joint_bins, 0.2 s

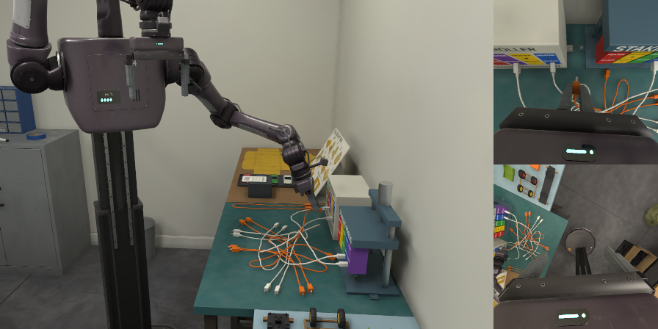R joints 162 -5 -137 92 -26 69 -162, 442 36 591, 0 0 -100, 0 -100 0, 110. L joints -39 38 39 95 -47 -43 89, 294 614 141, 25 33 -91, 80 -60 0, 13. Torso joints 921. Base. Camera 1366 -211 706, -85 44 -29, 45 89 0

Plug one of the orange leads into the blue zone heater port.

128 128 128 128 128 128 128 255 123 126 141 119 127 134 127 0 128 128 128 128
